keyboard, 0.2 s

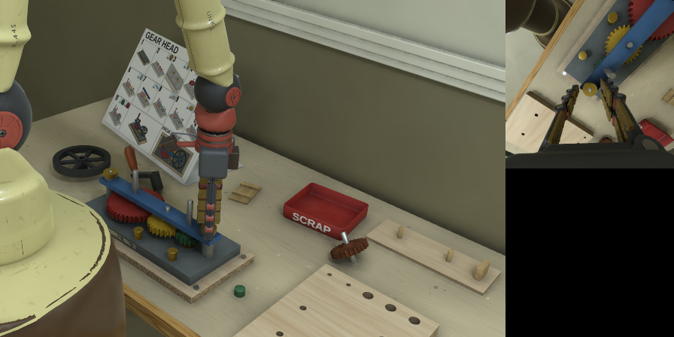R -30 702 1038, -1 100 -1, -6 1 100, 47. Base. Camera 823, 4 48 87, 100 -8 0

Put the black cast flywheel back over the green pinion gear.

> r6 z40
